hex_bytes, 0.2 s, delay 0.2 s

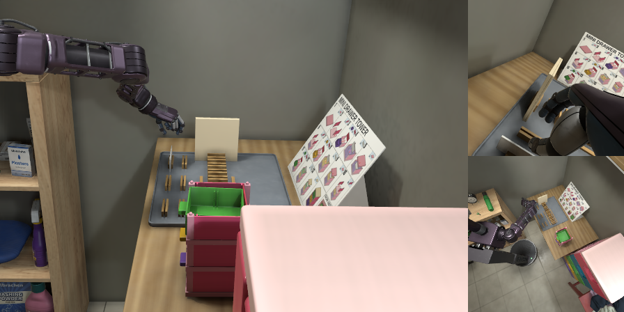R -173 627 1537, 12 96 26, 99 -14 5, 29, tips 13 19 104, 20 60 105, 6 61 106, -8 34 56, -18 33 50. Base. Camera 1525, 2 42 91, 100 -5 0

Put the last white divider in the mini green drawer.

7F57F981E800800800A3A800800800800800800800800800800800800800800800800800800
